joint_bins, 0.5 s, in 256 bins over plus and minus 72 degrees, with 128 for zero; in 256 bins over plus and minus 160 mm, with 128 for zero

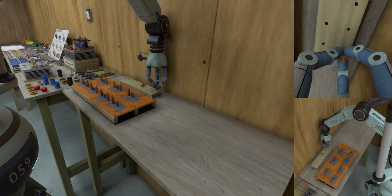R joints -46 51 76 -7 47 27, 403 440 16, 0 0 -100, 92 40 0, 4, tips 0 -9 146, 9 6 146, -9 5 146. Torso joints 279. Base. Camera 343 -292 289, 2 91 -42, 100 -3 -2

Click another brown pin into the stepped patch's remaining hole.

129 107 159 127 118 130 21 128 128 128 128 128 128 128 128 128 128 128 128 128
